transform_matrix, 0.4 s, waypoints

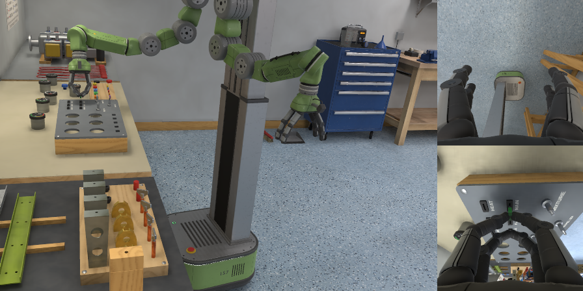R 597 -161 108, 5 34 -94, -99 13 0, 0, tips 18 -7 145, 18 8 146, -18 4 145, -18 -4 145. L 4 633 169, 0 0 -100, 100 -3 0, 126, tips 18 74 147, 18 -74 147, -18 -74 147, -18 74 147. Base. Camera 844 1714 647, -42 -83 -37, -91 41 9
right matrix: -0.122 -0.991 0.047 0.597 -0.931 0.131 0.341 -0.161 -0.344 -0.002 -0.939 0.108; gripper: 0.000; thumb: 0.018 -0.007 0.145; index: 0.018 0.008 0.146; middle: -0.018 0.004 0.145; ring: -0.018 -0.004 0.145
left matrix: 0.026 1.000 0.002 0.004 1.000 -0.026 0.001 0.633 0.001 0.002 -1.000 0.169; gripper: 0.126; thumb: 0.018 0.074 0.147; index: 0.018 -0.074 0.147; middle: -0.018 -0.074 0.147; ring: -0.018 0.074 0.147
base: 0.000 0.000 0.000

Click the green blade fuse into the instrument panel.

right matrix: -0.123 -0.991 0.043 0.597 -0.932 0.130 0.339 -0.161 -0.341 0.002 -0.940 0.098; thumb: 0.018 0.026 0.121; index: 0.018 -0.039 0.103; middle: -0.018 -0.040 0.104; ring: -0.018 0.040 0.104
left matrix: 0.026 1.000 0.003 0.004 1.000 -0.026 0.006 0.633 0.006 0.003 -1.000 0.169
